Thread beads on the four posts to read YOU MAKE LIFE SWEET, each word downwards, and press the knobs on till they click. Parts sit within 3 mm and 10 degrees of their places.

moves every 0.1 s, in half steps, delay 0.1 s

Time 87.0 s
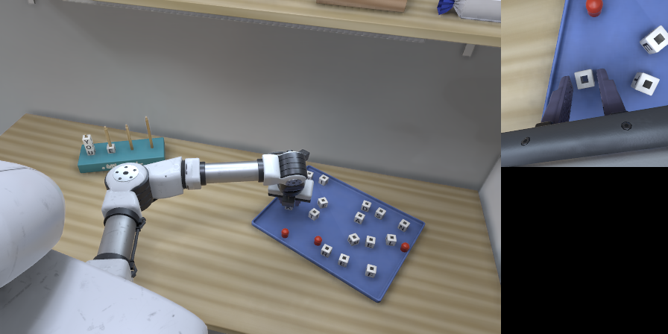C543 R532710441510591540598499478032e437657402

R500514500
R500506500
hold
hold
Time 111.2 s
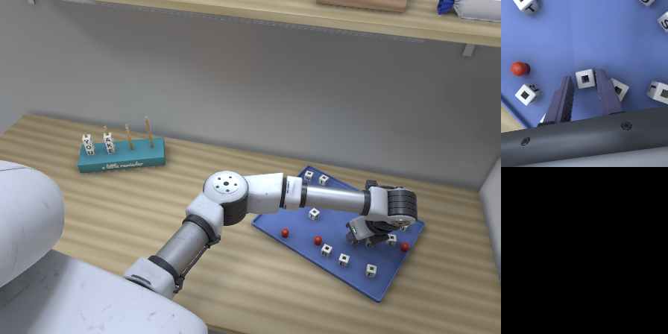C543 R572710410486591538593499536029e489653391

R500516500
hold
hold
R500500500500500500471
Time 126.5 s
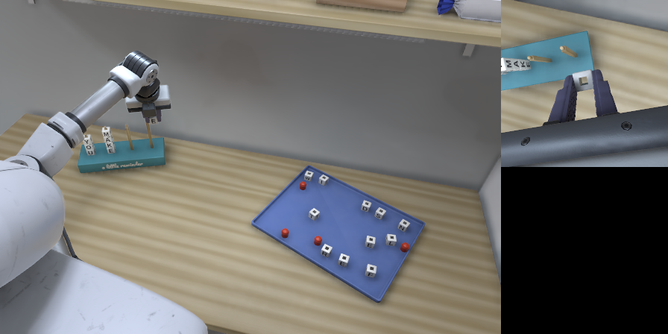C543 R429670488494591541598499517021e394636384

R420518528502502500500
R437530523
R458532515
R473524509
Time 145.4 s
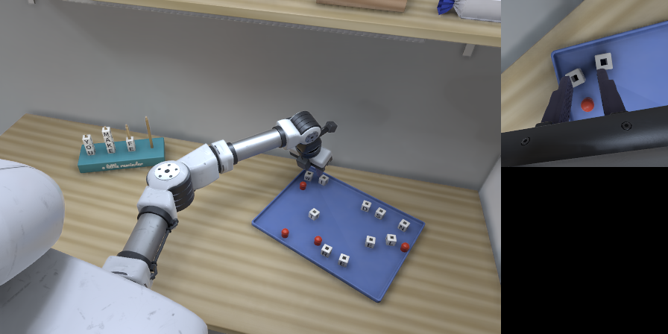C543 R555704467527591530576499435032e463654401

R535508494
R518504497
R506502499
hold
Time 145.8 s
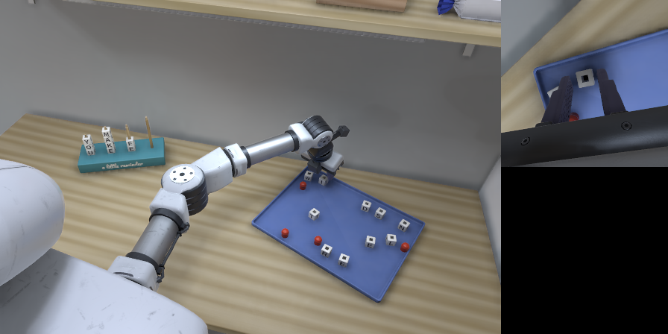C543 R560705466528591531575500433032e467655400

hold
R500508500
R500518500
R498528500
R500530502
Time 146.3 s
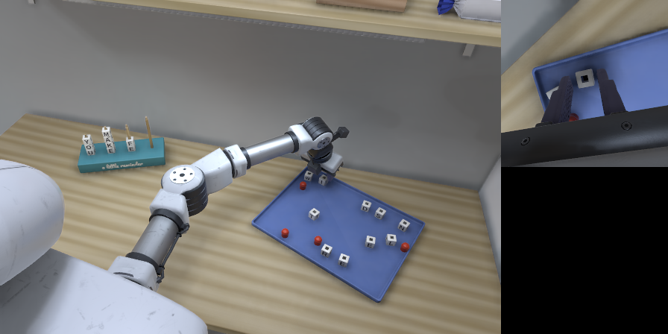C543 R560708466528591531575500433032e467656400

R500524500
R500514500
R500506500
hold
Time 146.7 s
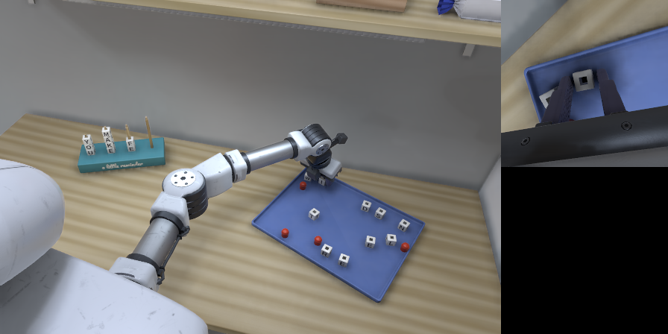C543 R560712466528591531575500433032e467658400

hold
R500500500500500500468
hold
hold
hold
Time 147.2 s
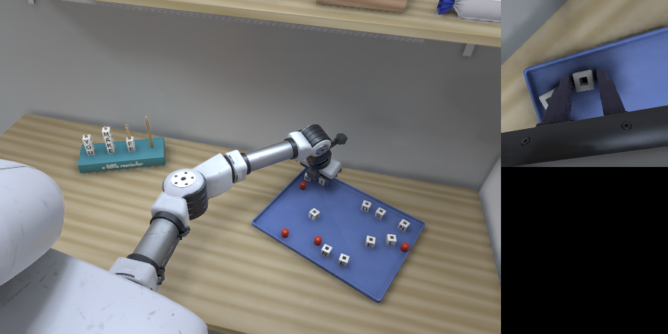C543 R560712466528591531575500433022e467658400

hold
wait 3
R500478500
R498454500
R488436502
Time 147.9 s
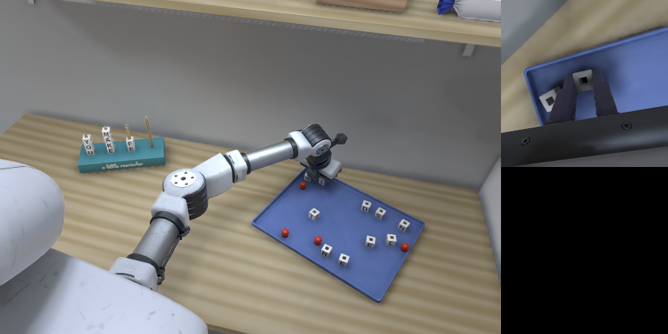C543 R560709466528591531575500433021e467656400

R472436505500498500500
R441442512500492500500
R414452517498488500500
R394462520498484500500
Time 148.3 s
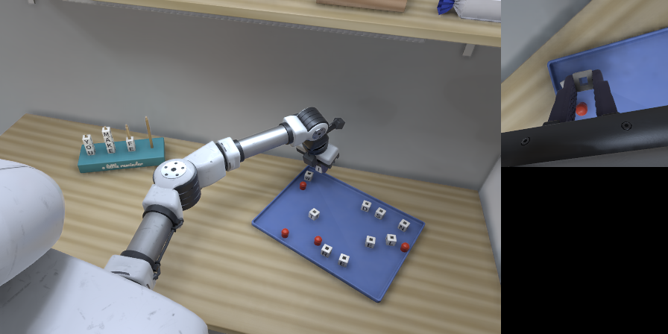C543 R552697467527591532577500436021e457650402

R390470519500482500500
R388474521500480500500
R388474521500480500500
R388474521498480500500e424492493
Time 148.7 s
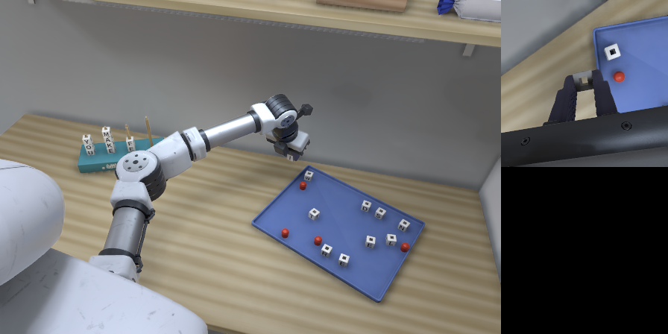C543 R529690472523591535585499447021e438646402

R388474521498480500500e425494489
R388474521500480500500
R388474521500480500500
R388474521500480500500
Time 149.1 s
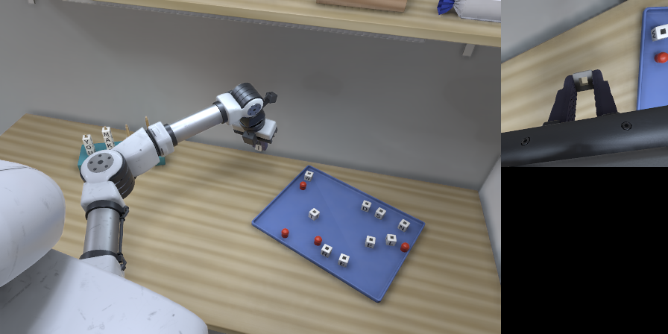C543 R505685476518591538591499459021e422645399

R388474521500480500500
R388474519500480502500
R388474519498480502500
R390474521500480500500
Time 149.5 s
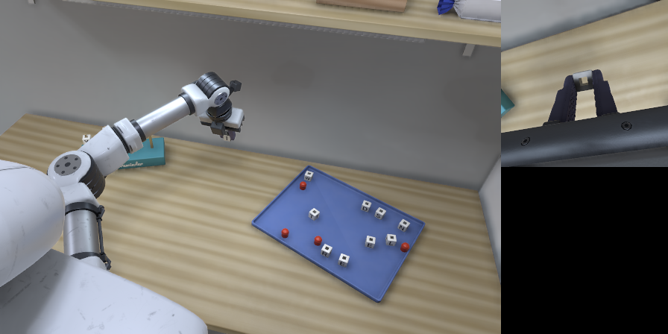C543 R482679481512591540596500473021e410642395

R388474521500480500500
R388474521500480500500
R388474521500480500500
R388474521500482500500
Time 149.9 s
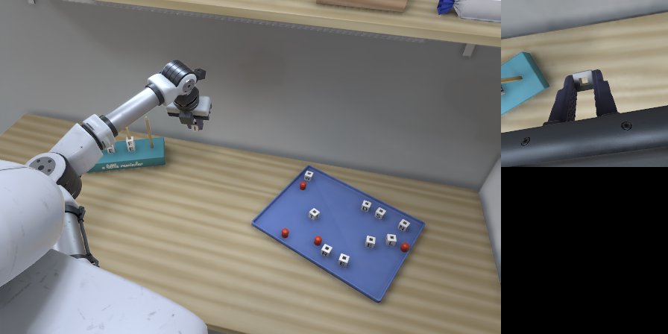C543 R459674485506591541599499487021e401639390

R388476521500482500500
R388478521500480500500
R388482519500480502500
R390494519500480502500
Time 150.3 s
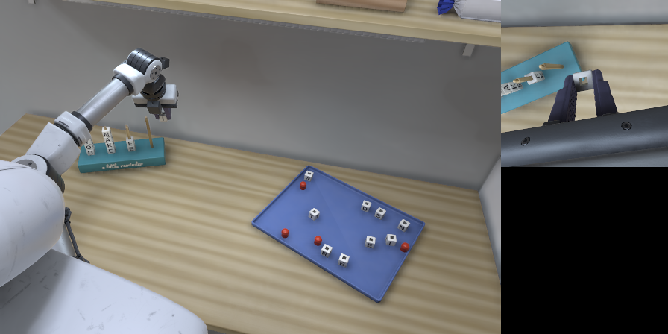C543 R435669490501591541600499501021e396637386

R396508520500482502500
R416524517500484500500
R437534511500488500500
R457534508500492500500
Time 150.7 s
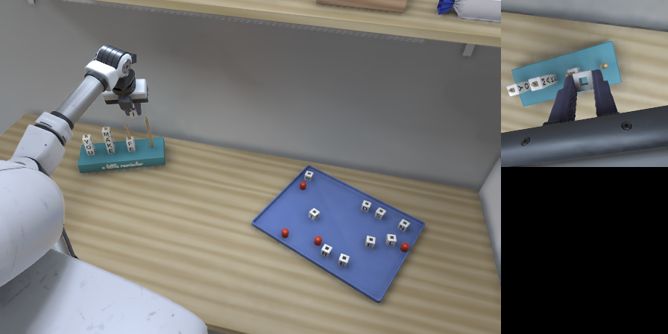C543 R416672493495591541599499513021e393639385

R474526504
R488514502
hold
hold
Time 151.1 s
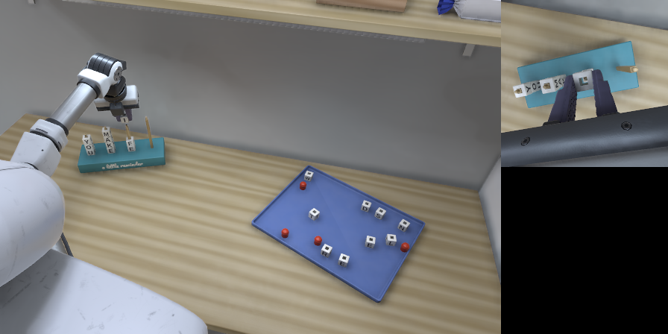C543 R411676494494591541599499515021e392640384

hold
R502516500e498514502
R500532500e493522497
R500534500e493520497
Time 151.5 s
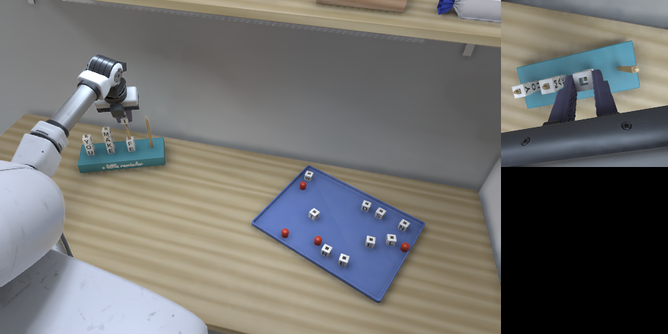C543 R411679494494591541599499515021e392643384

R500522502e498512500
R500512500
hold
hold
